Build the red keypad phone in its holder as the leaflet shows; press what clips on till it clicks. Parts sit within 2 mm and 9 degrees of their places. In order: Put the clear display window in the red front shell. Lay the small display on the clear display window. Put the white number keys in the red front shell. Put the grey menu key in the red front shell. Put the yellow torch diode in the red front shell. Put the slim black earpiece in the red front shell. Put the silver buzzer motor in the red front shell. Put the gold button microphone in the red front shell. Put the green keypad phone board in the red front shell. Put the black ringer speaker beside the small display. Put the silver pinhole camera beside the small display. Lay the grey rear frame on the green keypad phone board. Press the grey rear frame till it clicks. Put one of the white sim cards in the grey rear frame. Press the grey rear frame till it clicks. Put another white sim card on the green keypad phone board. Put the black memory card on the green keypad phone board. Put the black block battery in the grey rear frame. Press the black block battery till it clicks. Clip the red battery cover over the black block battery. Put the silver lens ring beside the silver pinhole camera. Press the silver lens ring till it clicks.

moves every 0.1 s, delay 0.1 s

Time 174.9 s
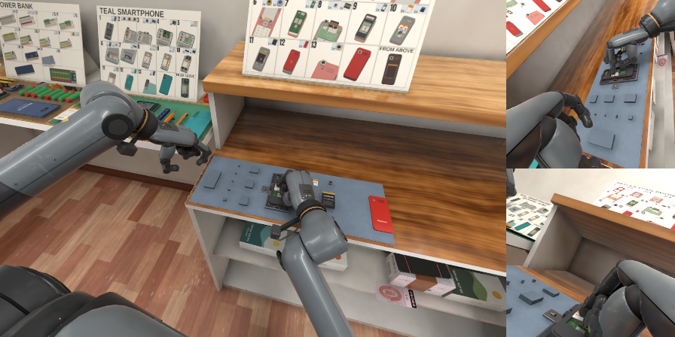C546 R519620350474573563507436577000t523544581i523547624m506544575r487540567e556627220 L457602348499600499414499448025t517482608i527425609m506456575r487460567e382575271

hold
Ri500499500
hold
hold
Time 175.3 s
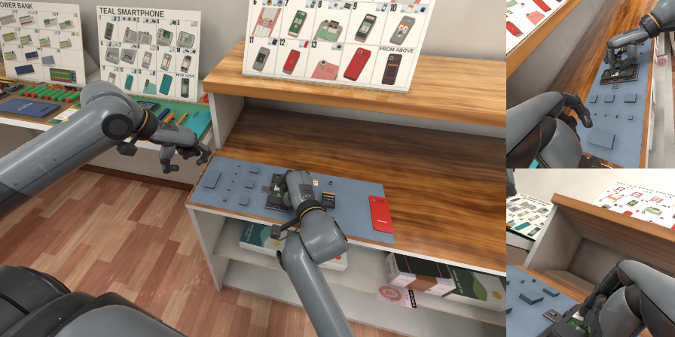C546 R519620350474573563507436577000t523544581i524548624m506544575r487540567e556627220 L457602348499600499414499448025t517482608i527425609m506456575r487460567e382575271

hold
hold
hold
R501502500
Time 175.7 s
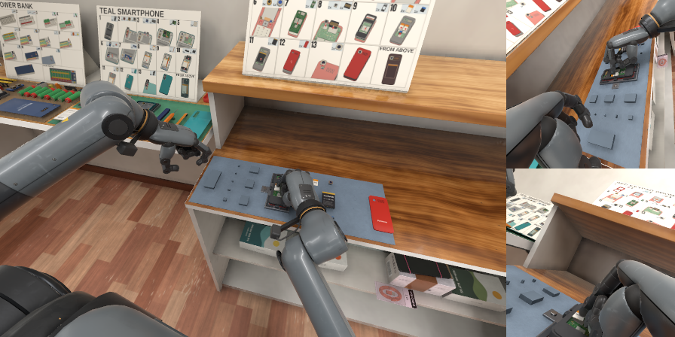C546 R519620350474573563507436577000t523544581i524548624m506544575r487540567e556627220 L457602348499600499414499448025t517482608i527425609m506456575r487460567e382575271

R500503500
R500504500i500498499
R500504500
R501504500500500500500
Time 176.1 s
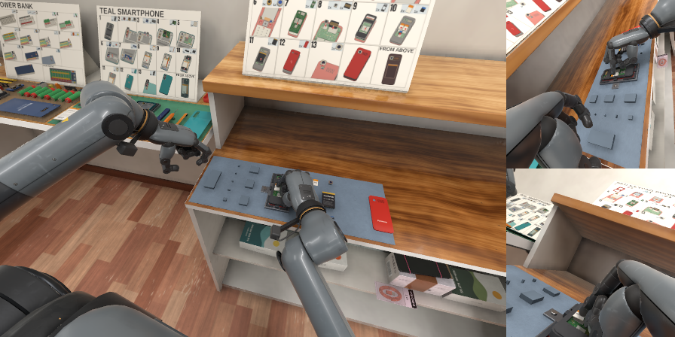C546 R519621350474573563507436576000t523544581i524548624m506544575r487540567e556627220 L457602348499600499414499448025t517482608i527425609m506456575r487460567e382575271

R501505500i500499500
hold
R500505501i500498499
R500505501i500496499
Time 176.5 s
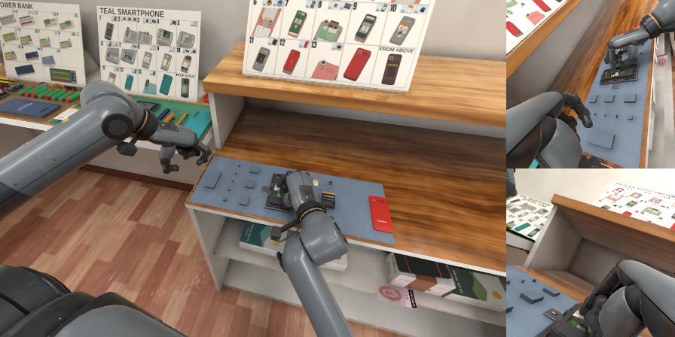C546 R519621350474572564507436576000t523544581i524549624m506544575r487540567e556627220 L458602348499600499414499448025t517482608i527425609m506456575r487460567e382575271

hold
hold
hold
Ri500497499
